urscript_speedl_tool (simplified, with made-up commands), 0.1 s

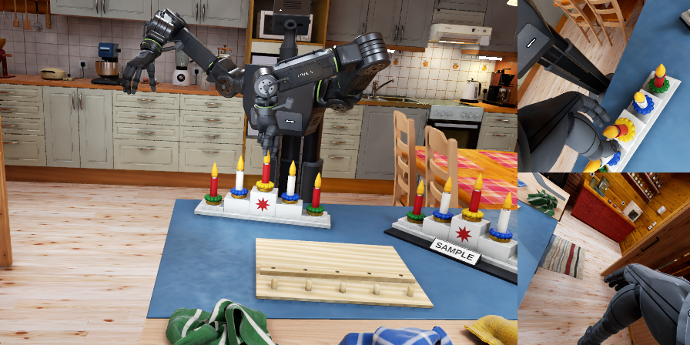R -336 144 1372, 0 100 0, -42 0 -91, 81, tips 13 -10 103, 18 89 104, 3 90 105, -11 90 102, -24 88 86. L 45 290 1261, -14 93 -35, -35 -37 -86, 29, tips 13 -18 104, 20 -60 105, 5 -60 105, -8 -34 54, -18 -33 49. Base. Camera 480, 2 26 96, 100 -7 0

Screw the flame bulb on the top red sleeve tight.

right: speedl(in_tool([0.000, 0.000, 0.000, 0.00, 0.00, 0.00]), a=5)
right: rq_move(0)
right: set_thumb([0.000, 0.000, 0.000])
right: set_index([0.000, 0.000, 0.000])
right: set_middle([0.000, 0.000, 0.000])
right: set_ring([0.000, 0.000, 0.000])
right: set_little([0.000, 0.000, 0.000])
left: speedl(in_tool([0.038, -0.003, -0.168, 0.00, 0.00, 0.00]), a=5)
left: rq_move(165)
left: set_thumb([0.000, 0.000, 0.000])
left: set_index([0.000, 0.000, 0.000])
left: set_middle([0.000, 0.000, 0.000])
left: set_ring([0.000, 0.000, 0.000])
left: set_little([0.000, 0.000, 0.000])
set_base([0.000, 0.000, 0.00])
